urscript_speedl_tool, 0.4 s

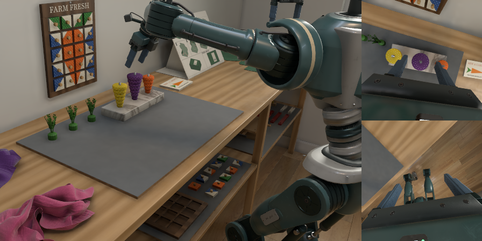R 400 222 1406, 0 100 0, 86 0 52, 110. L -141 378 1302, -37 91 21, 49 0 87, 70. Base. Camera 1366, 3 42 91, 100 -6 0

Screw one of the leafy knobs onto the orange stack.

speedl(in_tool([0.000, 0.000, 0.000, 0.00, 0.00, 0.00]), a=5) # right
rq_move(0) # right
speedl(in_tool([-0.025, -0.119, -0.012, 0.06, 0.01, -0.13]), a=5) # left
rq_move(92) # left
set_base([0.026, -0.004, -0.156])
